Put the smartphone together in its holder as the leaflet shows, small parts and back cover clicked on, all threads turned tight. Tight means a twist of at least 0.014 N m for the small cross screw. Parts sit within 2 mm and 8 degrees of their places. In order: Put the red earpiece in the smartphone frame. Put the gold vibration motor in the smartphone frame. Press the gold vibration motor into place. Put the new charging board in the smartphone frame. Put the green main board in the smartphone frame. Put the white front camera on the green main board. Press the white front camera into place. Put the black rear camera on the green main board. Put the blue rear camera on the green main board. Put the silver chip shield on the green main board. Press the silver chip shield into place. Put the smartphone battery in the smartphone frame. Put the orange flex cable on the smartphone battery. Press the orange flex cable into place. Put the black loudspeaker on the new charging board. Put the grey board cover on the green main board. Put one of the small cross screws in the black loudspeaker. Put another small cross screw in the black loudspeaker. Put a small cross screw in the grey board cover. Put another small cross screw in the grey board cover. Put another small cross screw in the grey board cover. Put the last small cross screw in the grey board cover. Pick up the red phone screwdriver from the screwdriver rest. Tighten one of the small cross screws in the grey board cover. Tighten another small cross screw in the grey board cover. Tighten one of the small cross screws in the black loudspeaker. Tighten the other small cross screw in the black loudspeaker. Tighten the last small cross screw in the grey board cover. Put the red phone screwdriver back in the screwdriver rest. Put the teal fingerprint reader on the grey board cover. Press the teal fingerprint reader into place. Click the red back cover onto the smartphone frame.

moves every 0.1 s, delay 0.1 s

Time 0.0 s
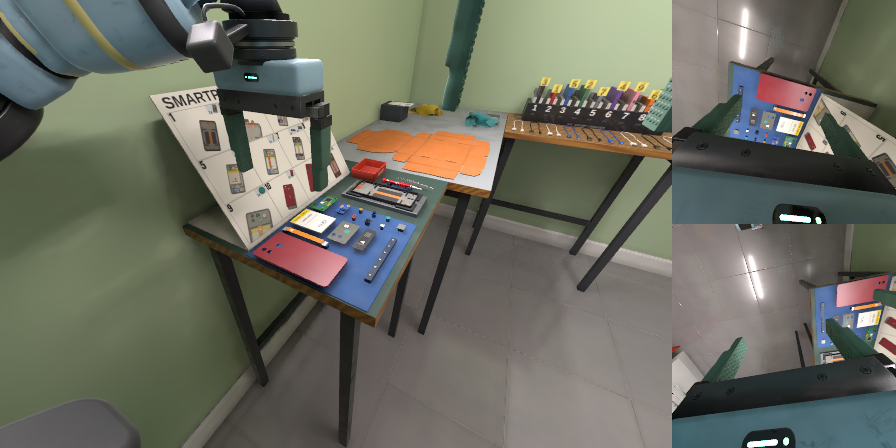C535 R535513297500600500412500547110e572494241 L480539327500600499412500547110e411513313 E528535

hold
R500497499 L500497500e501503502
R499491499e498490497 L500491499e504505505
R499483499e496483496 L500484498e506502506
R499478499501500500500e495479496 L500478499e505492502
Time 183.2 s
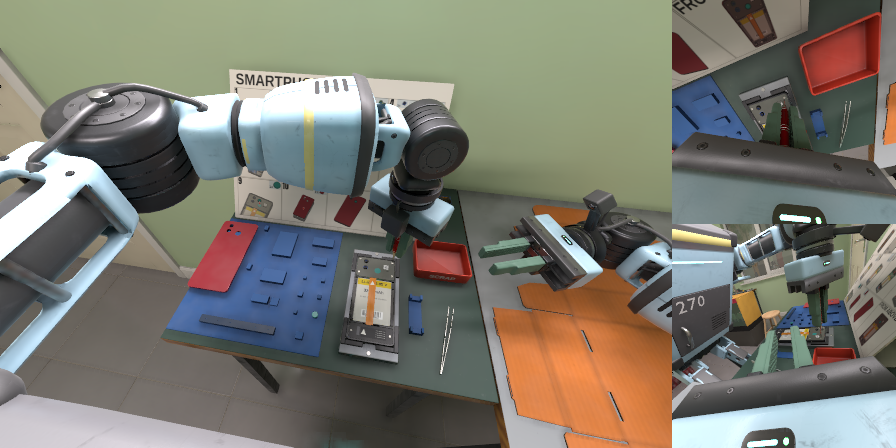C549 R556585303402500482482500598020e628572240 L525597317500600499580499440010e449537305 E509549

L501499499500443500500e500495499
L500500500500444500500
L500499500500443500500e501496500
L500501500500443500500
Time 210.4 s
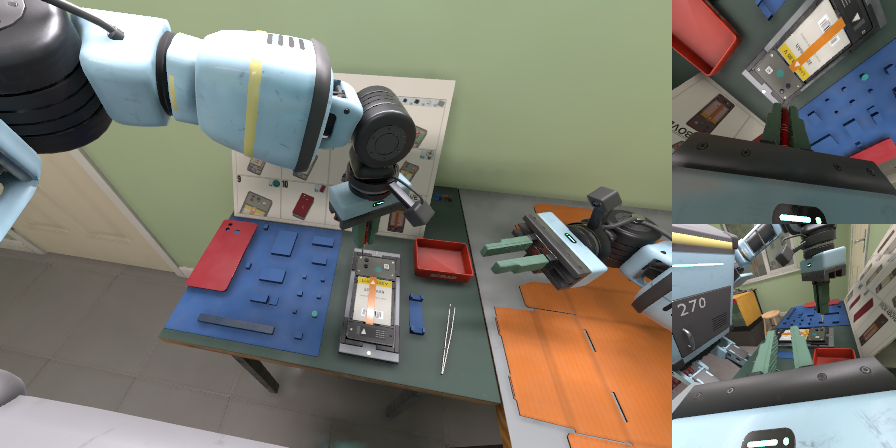C549 R556583303402500482482500598020e628572239 L510595319500600499413500451010e438519303 E509549

hold
hold
hold
L500505499
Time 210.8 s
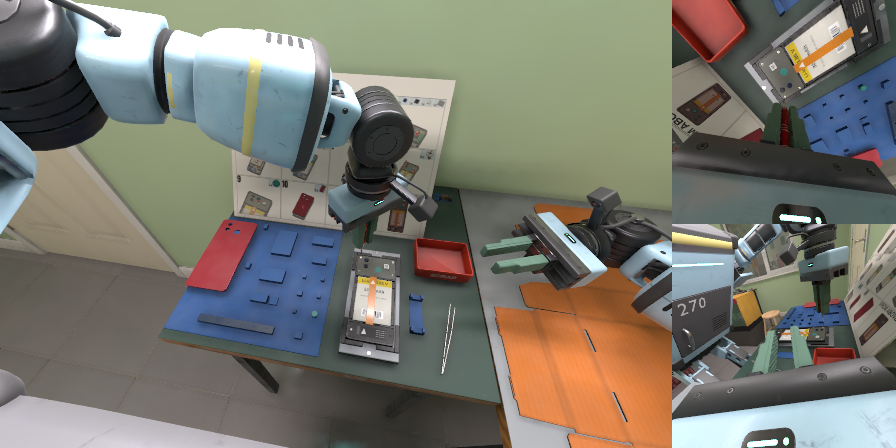C549 R556583303402500482482500598020e628572239 L510595319500600499417500444010e438518303 E509549

L500509498499504500500
L500507499499525500500
L501504499500547500500e497511503
L501504499500558500500e498511503
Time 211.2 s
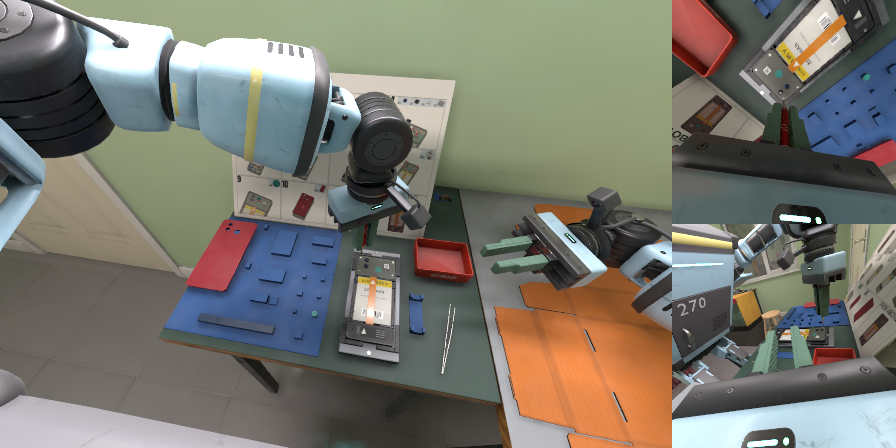C549 R556583303402500482482500598020e628572239 L510597319500600499406500467010e438520303 E509549

L501504499499561500500e497512503
L500504499499561500500e497512503
L500504499499560500500e497509502
L500504498499560500500e498509502
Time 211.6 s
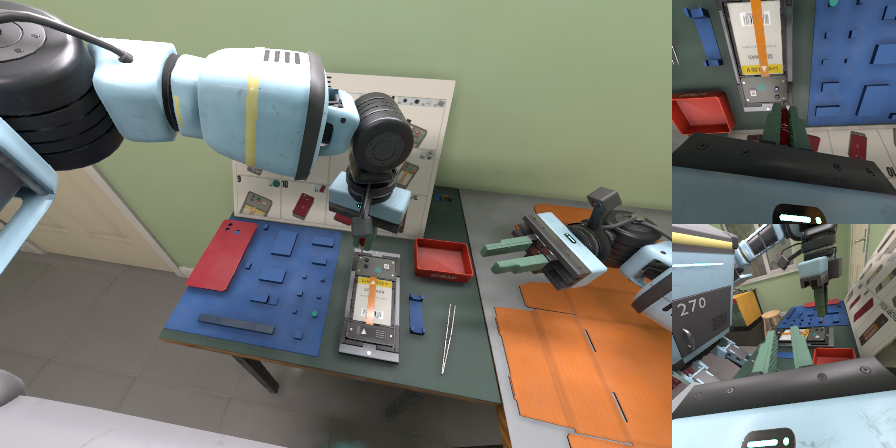C549 R556583303402500482482500598020e628572239 L510597319500600499415501552010e437524304 E509549

L500504498499561500500e497510502
L500504498499561500500e499510502
L500504498499561500500e498510502
L499504498499561500500e498509501
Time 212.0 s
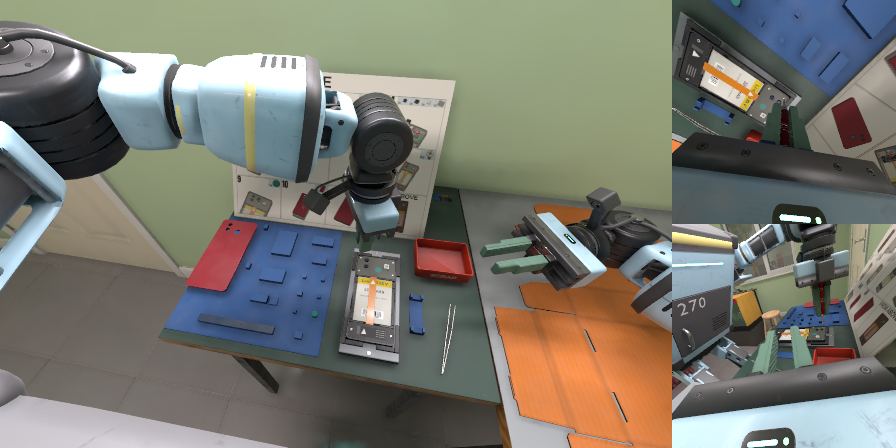C549 R556583303402500482482500598020e628572239 L510597319500600499488501599010e436527305 E509549

L499504498499560500500e498508501
L499504499499560500500e498508501
L499504499500561500500e499509502
L499504499500559500500e498508501
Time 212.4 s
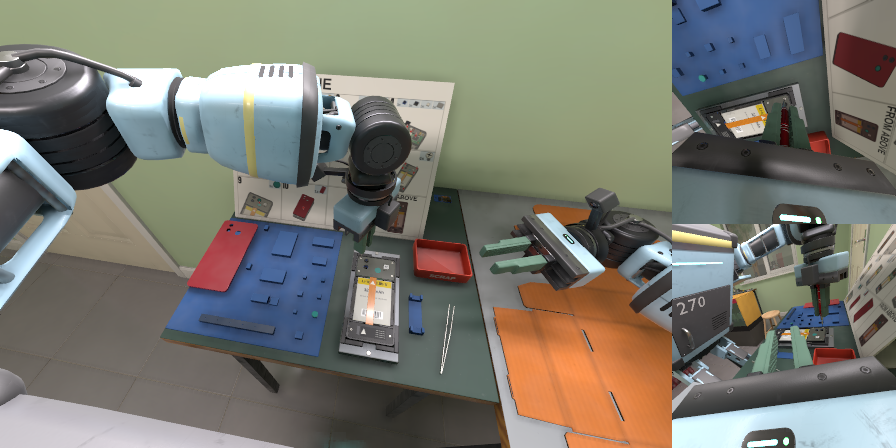C548 R556584303402500482482500598020e628572240 L510598319501600498570501572010e436531306 E509549

L499504499500558501500e499508501
L500504500500558500500e501507501
L500504500500558500500e499508501
L500504500499558500500e500507501
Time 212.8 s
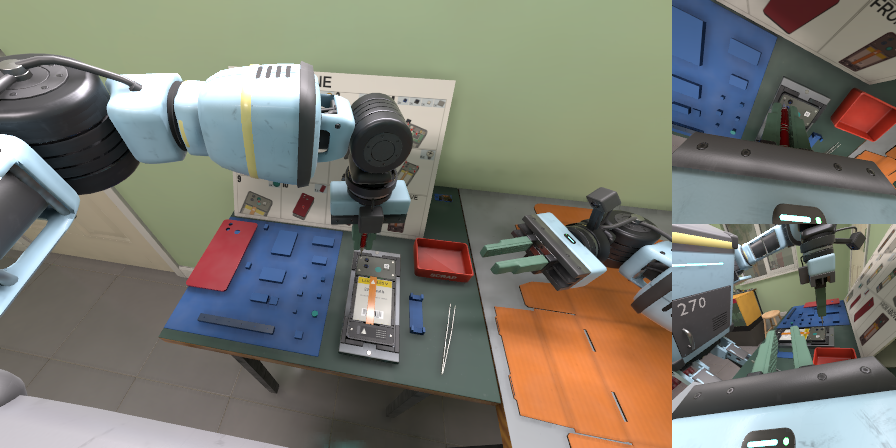C549 R556583303402500482482500598020e628572239 L510597319500600499600500493010e435532306 E509549

L500504500499557500500e498505500
L500504500499557499500e498504500
L500504500499557499500
L500502500500542500500
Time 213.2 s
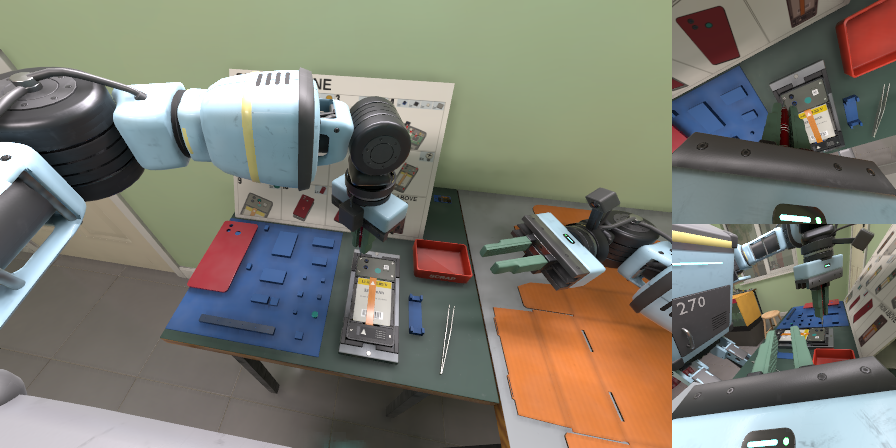C548 R556584303402500482482500598020e628572240 L510598319500600498560499420010e435535306 E509549

L500499499500520500500
L500497499500491500500
L500497500500463500500e501496500
L501498500500447500500
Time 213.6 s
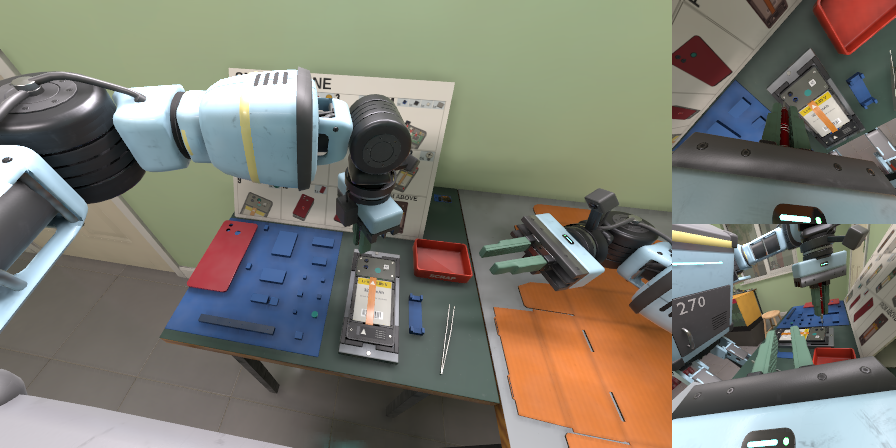C549 R556584303402500482482500598020e628572239 L510597319500600499550499413010e435536306 E509549

L501499499500443500500e500493499
L500499500500443500500
L500500500500444500500e500493499
L500501500500443500500
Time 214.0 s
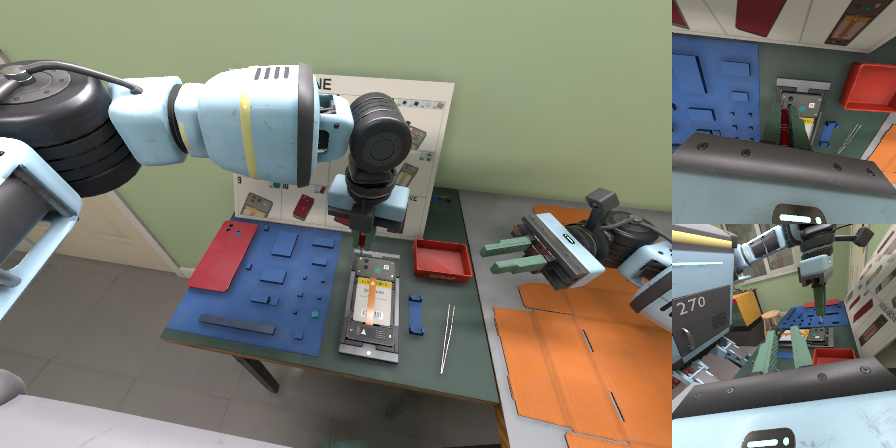C549 R556584303402500482482500598020e628572240 L510597319500600498598500480010e435534306 E509549

L501499500500443501500
Re501500500 L500500500500443501500e502494499
L501500500500441500500
L501499500500441500500e501493499
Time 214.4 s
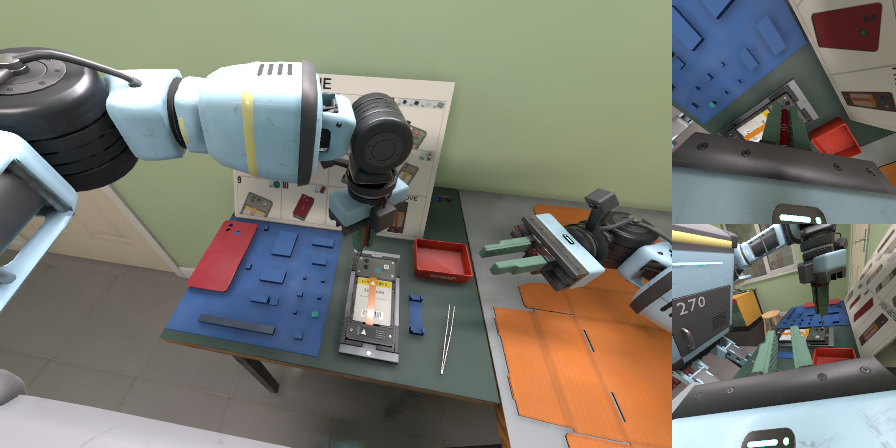C549 R556584303402500482482500598020e628572239 L510596319500600499572501570010e435531306 E509549

L500499500500440500500
L500499500500440500500e501492498
L500500500500440500500
L500499501500440500500e501491498
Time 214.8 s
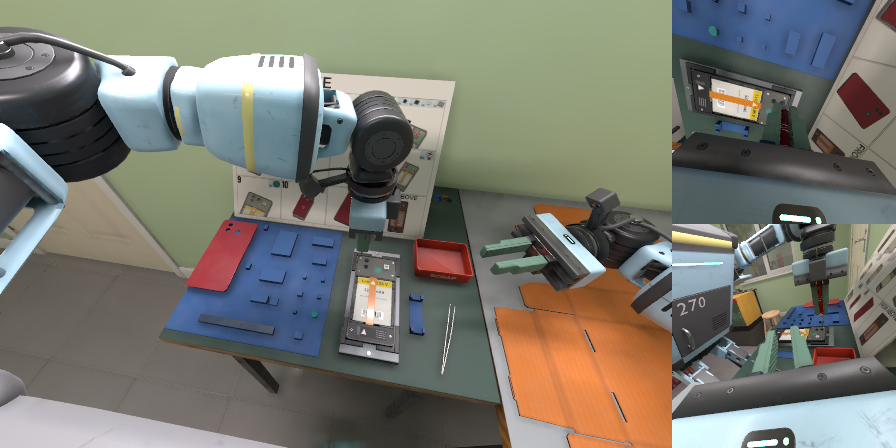C549 R556584303402500482482500598020e628571239 L510596318500600499501501600010e436527305 E509549

L500499501500440500500
L500500501500440500500e503491498
L500500501500441500500
L500499500500440500500e504491498
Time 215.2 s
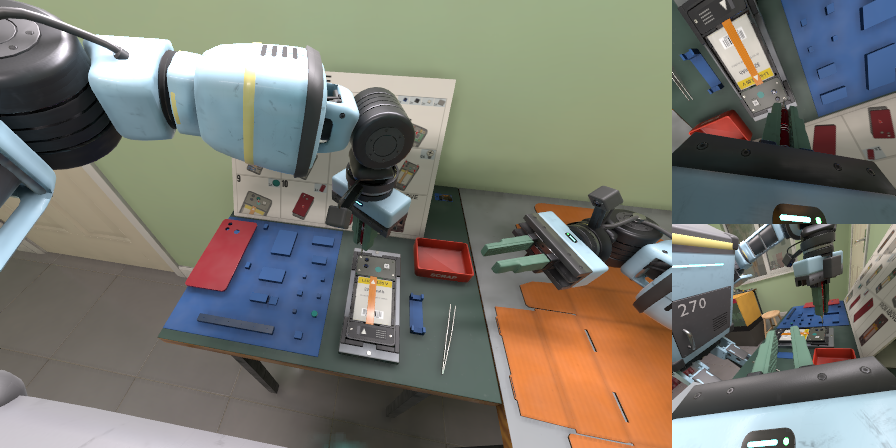C549 R556583303402500482482500598020e628572239 L510595319500600499423501563010e437524304 E509549

L500500500500440500500
L500500500500440500500e502490497
L499500500500441500500e503487496
L499499500500448500500
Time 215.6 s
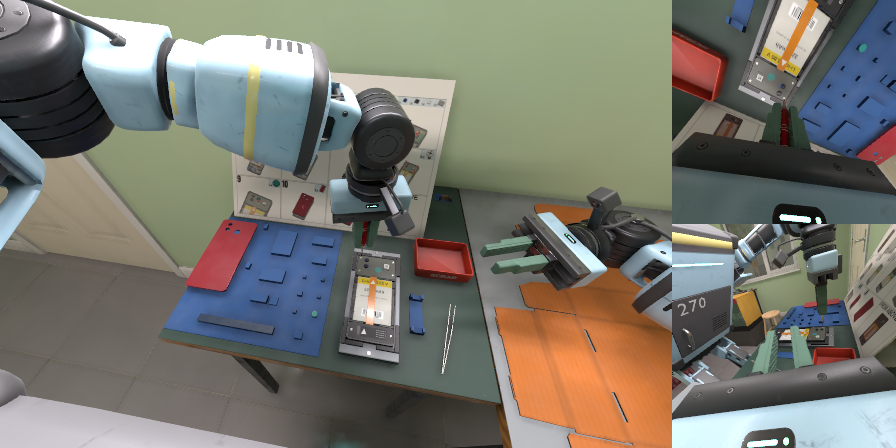C549 R556583303402500482482500598020e628572239 L510595319500600499402500479010e438520303 E509549

L500499500500470500500
L500500500500490500500
hold
hold
